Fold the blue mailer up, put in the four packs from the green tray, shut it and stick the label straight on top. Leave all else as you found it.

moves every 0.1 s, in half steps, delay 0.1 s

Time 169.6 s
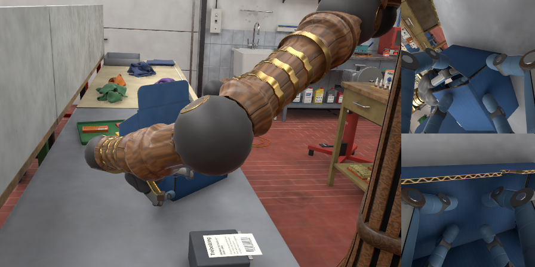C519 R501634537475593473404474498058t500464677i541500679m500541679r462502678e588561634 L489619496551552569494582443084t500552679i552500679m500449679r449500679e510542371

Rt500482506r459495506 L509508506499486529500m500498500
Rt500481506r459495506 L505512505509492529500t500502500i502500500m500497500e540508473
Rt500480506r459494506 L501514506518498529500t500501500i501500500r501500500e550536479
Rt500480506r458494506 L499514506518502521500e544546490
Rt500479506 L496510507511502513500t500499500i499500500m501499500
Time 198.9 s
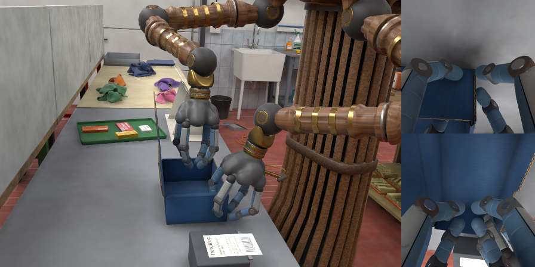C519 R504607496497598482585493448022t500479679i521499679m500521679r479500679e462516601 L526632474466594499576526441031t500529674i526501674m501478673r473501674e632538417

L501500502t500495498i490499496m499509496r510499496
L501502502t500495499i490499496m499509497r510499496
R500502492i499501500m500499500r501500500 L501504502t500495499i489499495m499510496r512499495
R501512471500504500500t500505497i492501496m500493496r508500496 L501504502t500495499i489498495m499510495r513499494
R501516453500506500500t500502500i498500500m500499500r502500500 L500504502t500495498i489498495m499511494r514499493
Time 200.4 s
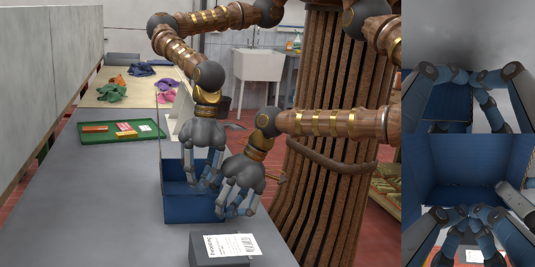C519 R507612472495598482580493441003t500489681i512501681m500512681r489501682e472521579 L526634474466594499575527440006t500514670i516504671m501489671r482503673e632539417

Rr510499495 Li482495488m500518487r521496486
Lt500495497i481495488m500519487r522495486
Rm500492496 Lt500494496i480495487m500520486r523495485
R499500504t500507496i491500495r509500495 Li480495486m500520485r524495484
R494506509 Lt500493495i479495485m500521484r524495483
R490514514 Li478495485m500522484r525495483
R495520511r509500495 Lt500494496i478494485
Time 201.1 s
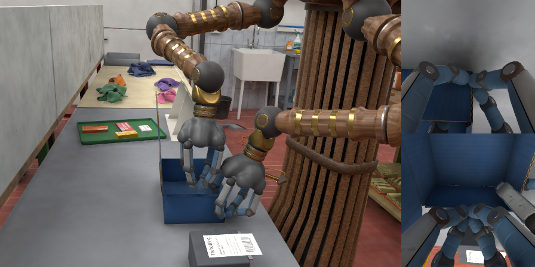C519 R506613472495598482580493441003t500490681i511501681m500512680r489501681e471521580 L526634474466594499575527440005t500513669i515504671m501489671r482503672e632539417

R501522506t500506496i492500495 Lr525494483
R501524504m501493496r508501495 Lm500522483
R501534506e505512495
R500542508i492501496m500494497
R500546508504500499500t500506497r507502496 Lt500495497i479493485m500523483
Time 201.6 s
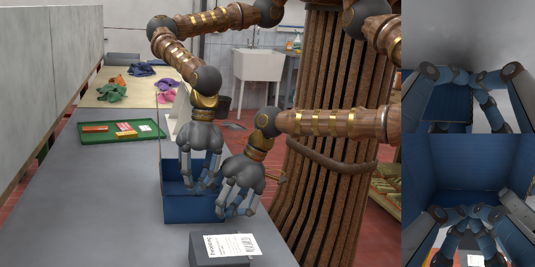C519 R506616473495598480580492441002t500489680i511500680m501511679r490500680e471523581 L526634474466594499575527440005t500513669i514504671m501489671r482504672e632539417

R501546506 Lr525493482
R501544506i492501496m500495498r507503497
Rm499496498 Lm500523482
Rt500505496i492500496r506504497
hold
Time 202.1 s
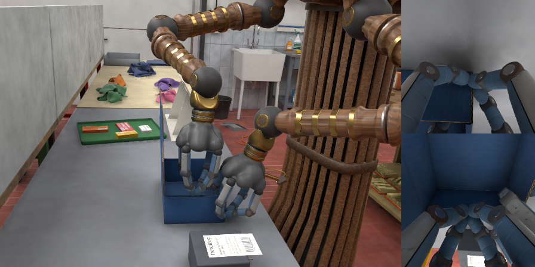C519 R506616473495598479580491441002t500489680i512500681m501510678r489499679e471523582 L526634474466594499576527440005t500513669i514504671m501488671r482504672e631539417

Ri493500496 Lm500524481
R502538509t500505497 Lt500497499i486496491m500516489r517496490
R502528509m499497499r505504498 L500500502t500499500i497499498m500504498r504499498
R501514506t500504498 Lt500501500i501500500m500499500r499500500
R501496506t500501498i497500497m500499499r502503499 L500498502t500501499i502500500m500499500r498500500
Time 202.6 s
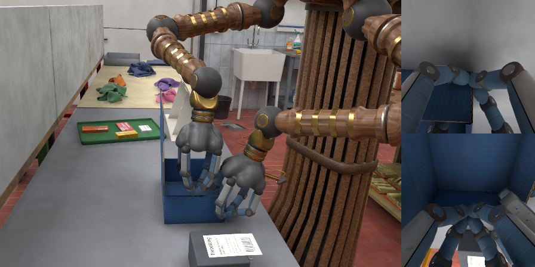C519 R505616473495598480580492441002t500489679i511500680m500511678r489500679e471523582 L526634474466594499575527440006t500513670i514504671m501488671r482504672e631539417

R501478511t500496499i503500498m500504500r495503500 Lt500502499i502500500m500498499r498500500
R501462521t500492499i507500499m500506500r492502500 L501494504t500503500i503500500m500498500r497499500
R499458539t500493500e484474525 L503492505t500512504i510499503m499487503r490498503
R495470561t500494500i507500500m500506500r493500500e477478544 L503492503t500522507i520498506m499473506r478497505
R490480576t500495500i507500500m500506500r494499500e473486561 L501494502t500522507i523497506m499473506r479497505
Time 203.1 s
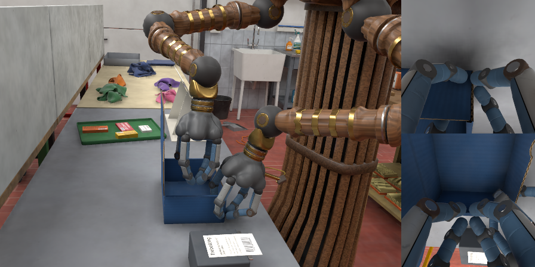C519 R505609479495598482580493441016t500481678i517500679m500517678r482503679e468520585 L526633474465594499575527440023t500522672i521504672m501479673r475503674e632539417

R489486586i505500500e473490569 L500494502t500516505i518497505m500482504
R488490592t500496501i505500501m500505501r496499500e473488578 L500494502t500509503i511498503m500492502r493499502
R488494592e477492579 L501496502
R491496580i501500500r499499500e484496566 L501496502t500503501i503500501
R495498546e491496537 L501494502m500499500
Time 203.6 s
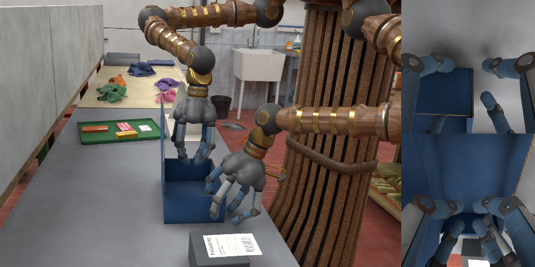C519 R501606503495598481580492441028t500476679i524500679m500524679r476502679e461516606 L526632474465594499575527440067t500543678i543500678m500456679r456501679e632538417

Rt500501500r500499500e498500508 Li501500500
hold
R502500500 Lr499499500
Rm500499500r501499500 L501498502
hold
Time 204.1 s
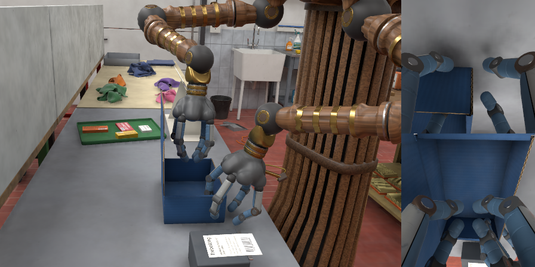C519 R501606506496598482580493441028t500477679i524500679m500524679r476501679e460515611 L526632474465594499575527440069t500544679i544500679m500456679r456500679e632537417

hold
hold
L502500500
hold
hold
hold
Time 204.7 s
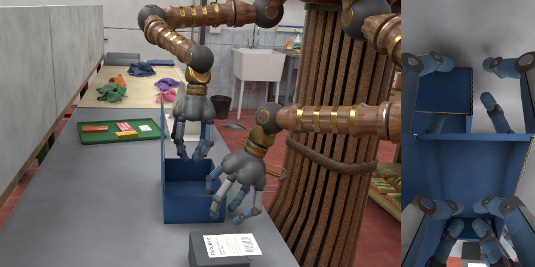C519 R501606506496598482580493441027t500477679i524500679m500523679r477500679e460515611 L526631474465594499575527440069t500544679i544500679m500456679r455500679e632537417

R501494502 L501494502
R501482502e500486498 L501482502e494482499
R501468502e500470498 L501468502e494466499
R501456502e500460500 L501456502e494458499
R501452502e500460500 L501452502e496458499
R500454502e500460500 L500454502e496458499
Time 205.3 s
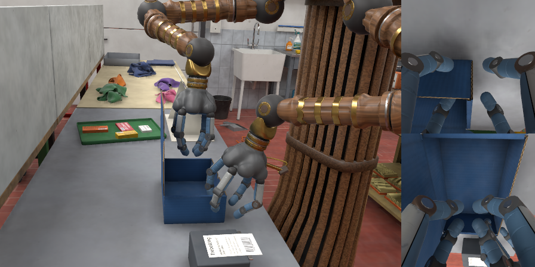C519 R501600506496598482580493441027t500477679i524500679m500523679r477500679e459509611 L526625474465594499575527440069t500544679i544500679m500456679r455500679e632531416

R500458502e500460498 L500458502e496460501
R501458502e500460498 L501458502e496460501
R501458502e500462498 L501458502e496460499
R501460502e500464500 L501460502e496462499
R501460502e500464500 L501462502e496462499
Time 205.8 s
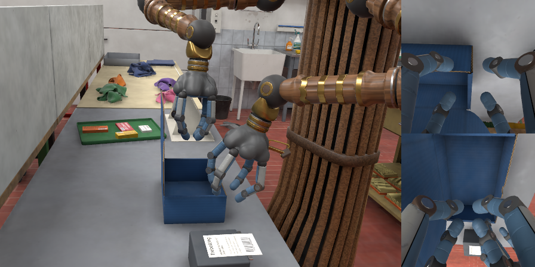C519 R501588506496598482580493441027t500477679i524500679m500523679r477500679e459497611 L526613474465594499575527440069t500544679i544500679m500456679r455500679e632519416

R501462502e500464500 L501462502e496462501
R501460504e500462498 L501460502e496462501
R501464504e500464498 L501464502e496464501
R501476502e500472498 L501474502e495472503
R501490502
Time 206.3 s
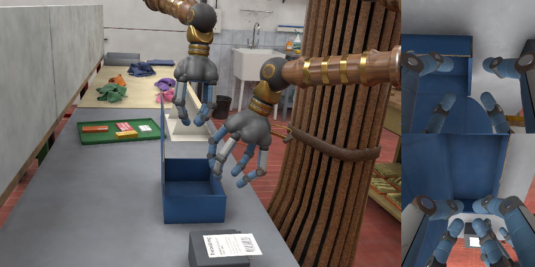C519 R501578506496598482580493441027t500477679i524500679m500523679r477500679e459487611 L526604473465594499575527440069t500544679i544500679m500456679r455500679e632509416

hold
hold
hold
hold
R500502543t500497500i502500500m500503500r497500500 L504496468512504495500t500498500i498500500m500502500r503500500
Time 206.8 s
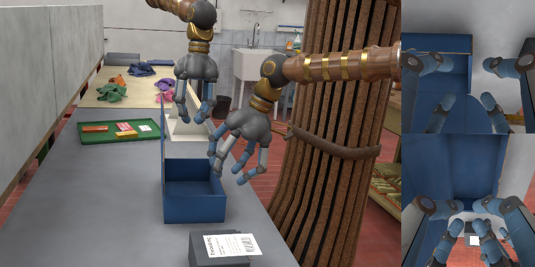C519 R501576506496598482580493441027t500477679i524500679m500523679r477500679e459485610 L526602473465594499575527440069t500544679i544500679m500456679r455500679e632507416

R498508582500502500500t500499500i501500500m500501500r499500500 L504496433525508492500t500495498i493500498m500507498r507500498
R496510598500504500500t500495500i505500500m500505500r495500500e491502586 L501492420531508491500t500498500i498500500m500502500r502500500e528436488
R493510595500506500500e494498583 L499490419531508491500t500494498i491500497m500509497r509500497e536486503
R489510594500508498500t500496500i504500500m500504500r496500500e497498586 L503492414531508491500t500502501i502500501m500498501r498500501e539534516
R486510598502510499500t500496500i504500500m500505500r496500500e502498593 L504494410533510492500t500501501e526560521
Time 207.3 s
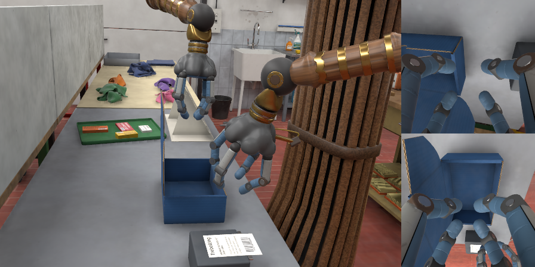C519 R500579525495598482578493438035t500472679i527500679m500527679r473500679e458485628 L527601458473594520574534442061t500541678i540500678m500460678r460500678e639496415

R481512602502512499500t500496500i504500500r496500500e506498600 L502494424531510493500e501544513
R476514605503514497500t500496500i505500500m500505500r495500500e513496606 L501494463e487518503
R470512606503516497500t500497500m500504500r496500500e519494608 L499496494
R467512607502518499500t500496500i505500500m500505500r495500500e524488603 L501498506500500500500
R464512604502520499500t500496500m500504500r496500500e529486598
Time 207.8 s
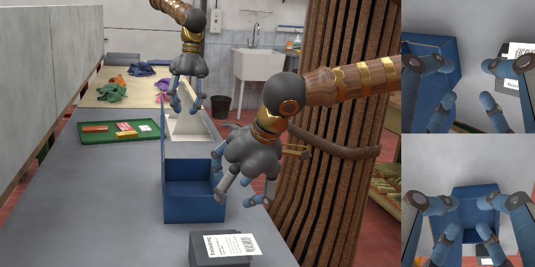C519 R494582552495598483570492429047t500467679i533500679m500533679r467500679e460485658 L528600443479589540572542445064t500542679i542500679m500458678r458500679e642505417

R461512600505522497500t500495500i505500500m500505500r495500500e534490597
R458512597505524497500e539490594
R454512596503526497500t500495500i506500500m500505500r495500500e544488589
R450512595503528497500i504500500m500504500r496500500e545484583
R448514594505528497500t500495500i506500500m500506500r494500500
